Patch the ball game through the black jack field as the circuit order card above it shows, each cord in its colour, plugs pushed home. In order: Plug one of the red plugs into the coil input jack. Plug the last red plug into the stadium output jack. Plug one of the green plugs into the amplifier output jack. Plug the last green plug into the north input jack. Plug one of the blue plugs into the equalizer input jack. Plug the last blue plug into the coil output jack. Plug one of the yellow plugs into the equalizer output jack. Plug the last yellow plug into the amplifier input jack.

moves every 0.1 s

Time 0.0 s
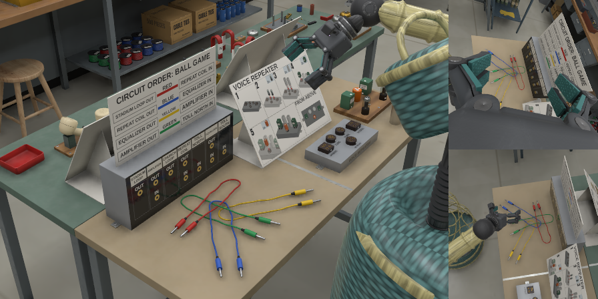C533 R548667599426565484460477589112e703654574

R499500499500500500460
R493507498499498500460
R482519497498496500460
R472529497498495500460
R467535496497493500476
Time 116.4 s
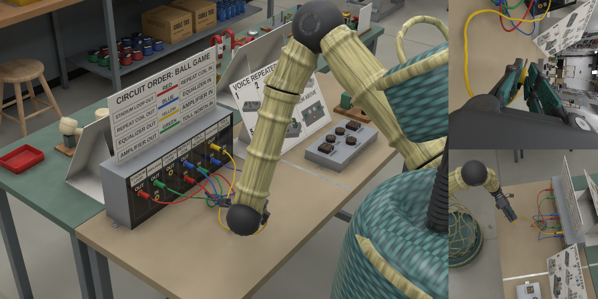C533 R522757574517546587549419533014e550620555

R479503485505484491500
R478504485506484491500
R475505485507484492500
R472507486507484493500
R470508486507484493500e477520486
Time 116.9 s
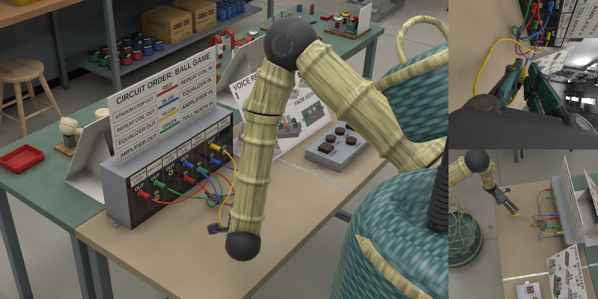C533 R510759566499536593527410535014e534625541

R465510487508484494500e482526498
R460513490509484495500e485533507
R455515497509485496500e485533505
R451516506507487497500e491533511
R454515518504492498500e497527514
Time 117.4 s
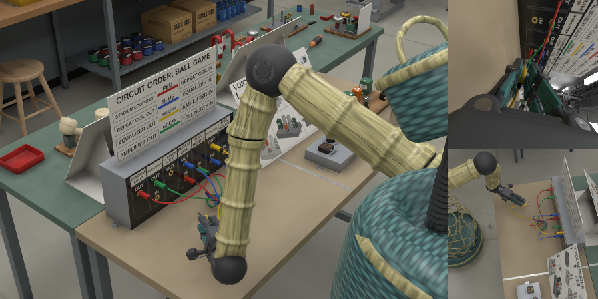C533 R485767562474522594507403525014e526641543

R460512528
R465507529
R469503526
R472500523
R475500521
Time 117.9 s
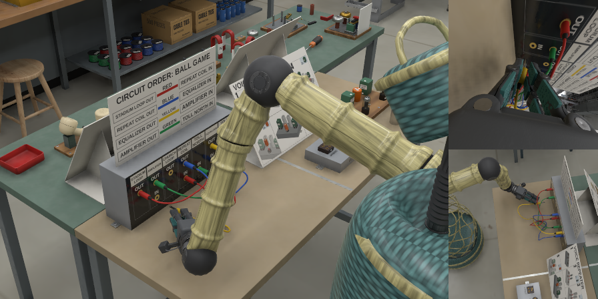C533 R468771575472521594506403523014e525648547

R482500516
R489500511
R493499507
R495499505
hold
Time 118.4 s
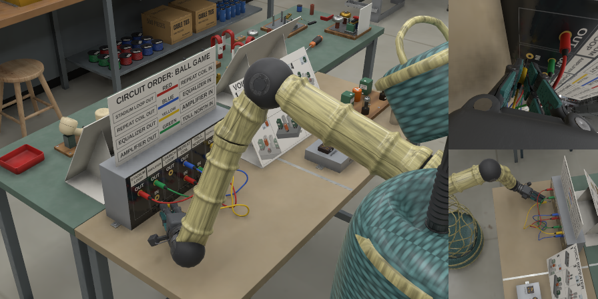C533 R460771582471521593506403524014e525650548

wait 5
R501500500
hold
R500500500
hold
hold
R497498503501501501500
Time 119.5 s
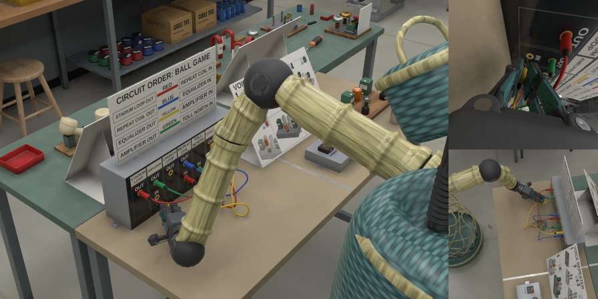C533 R460771582471521593506403524014e525650548

R494497506501502502500
R494498507
R495499505
R495499504
R495499503
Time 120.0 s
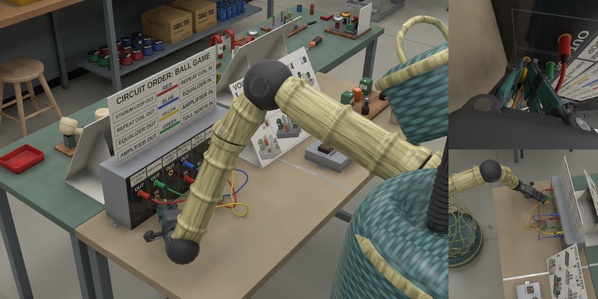C533 R457770585473520594508403523014e525651548

R497500502
hold
R500500500
hold
R499500500
R496500502502498502500
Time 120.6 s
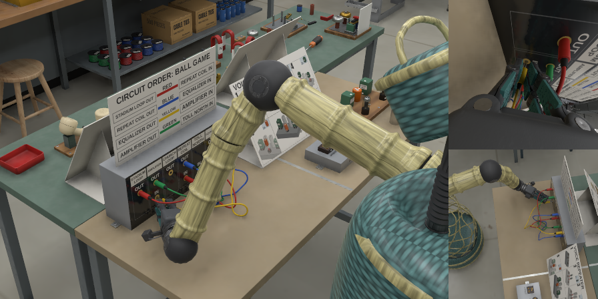C533 R456770586473520594508403523014e525651548

R494500505504495505500
R492500507504494506500
R490499508504495505500
R489499508e495506496
R487499510
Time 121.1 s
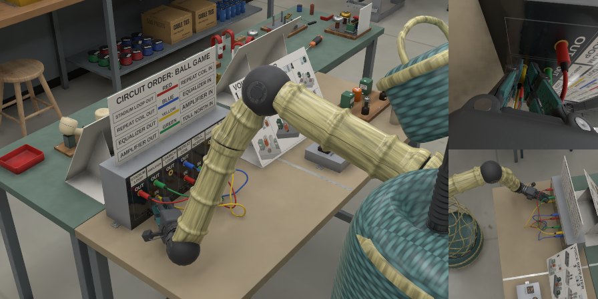C533 R453770589466512593514403518014e523654548

R490499508
R493499506
hold
hold
R497499502
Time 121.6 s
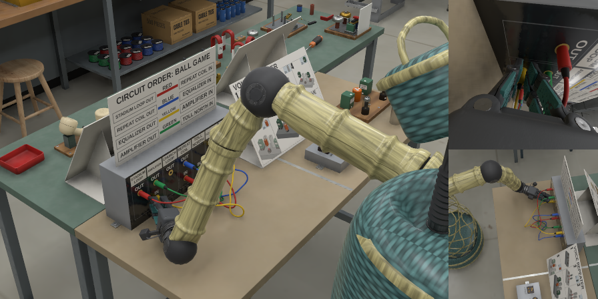C533 R452770589467512593514403518014e523655547

R501499499
hold
R501499499
hold
hold
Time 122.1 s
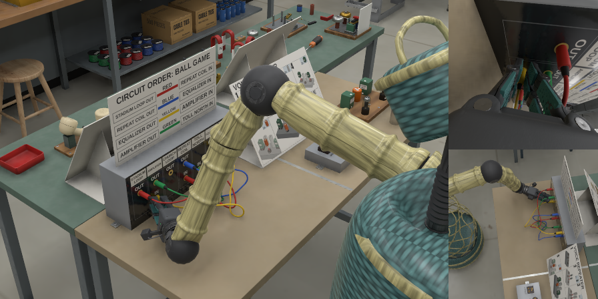C533 R452770589465512593514403518014e523654548

R500500499501500500512
hold
hold
hold
hold
hold
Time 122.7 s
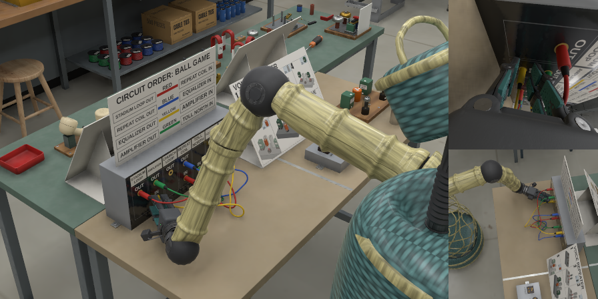C533 R452770589465511593514402517026e523654547

R507499487e503498503
R515499475e509502513
R523499469e508500511
R530499468
R533499467500500501500
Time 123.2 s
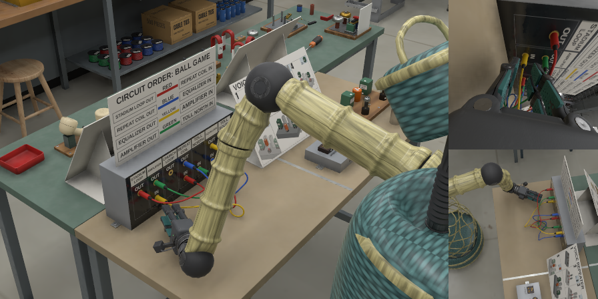C533 R463770575464512593514403518026e526654551

R533498468
R531495475498500502500
R527493482497501503500
R516494490498501502500
hold
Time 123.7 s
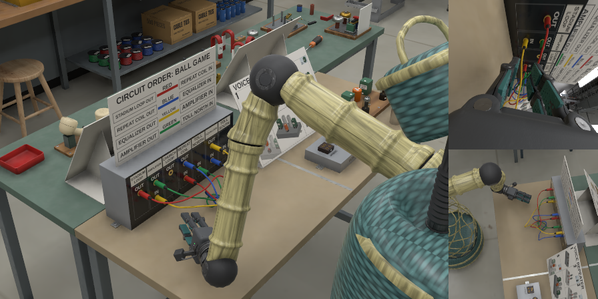C533 R476767565464514592517404521026e528650552

R500500500
hold
R501499500499500501540
R503493500496501504540
R506487500492502506540
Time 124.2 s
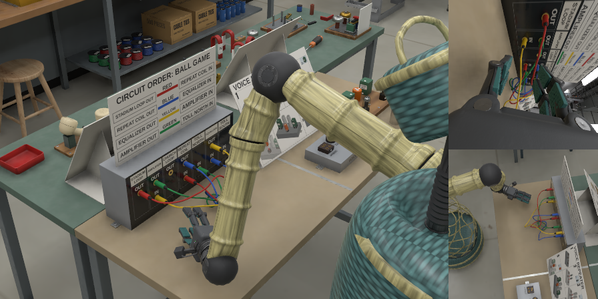C533 R477765565464516592521405525065e530649553

R509483500489502508528e523481516
R511481500488503510500
R510479500488503511500
R510480501488503511500
R510479501488503511500
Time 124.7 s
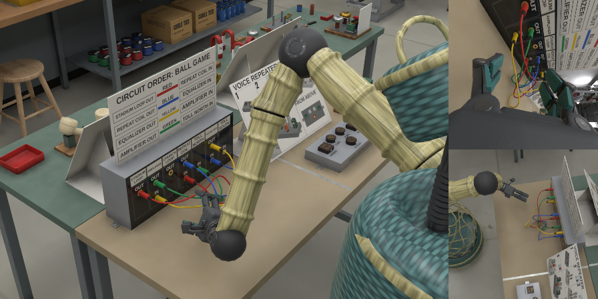C533 R482754565465530589540419543080e545638564

R510479500487503511500
R510479501488503511500
R510480501488503511500
R510480500488502512500
R510478500488502512500
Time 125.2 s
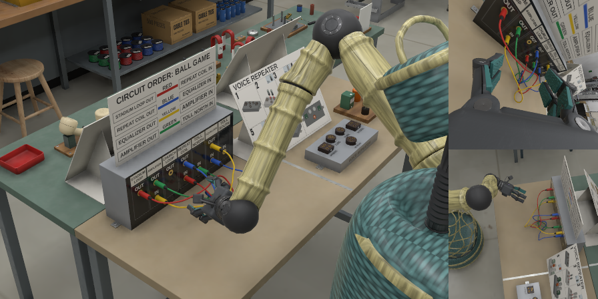C533 R488743565461542582558442557080e566632576

R511479500488503511500
R510479501488503511500
R508482501490502510500
R507486500492502509500
R504491500495501505500
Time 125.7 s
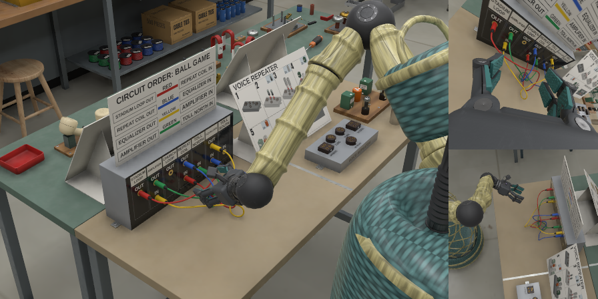C533 R492734565456550575569465563080e587630584

R501497500
hold
hold
hold
hold
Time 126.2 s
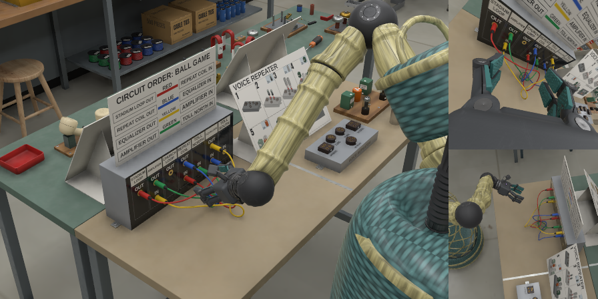C533 R493733565456550575569466564080e589630585

hold
hold
hold
hold
hold
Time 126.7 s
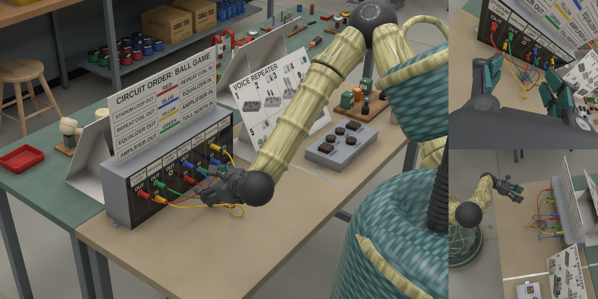C533 R493733565456550575569466564080e589630585

done
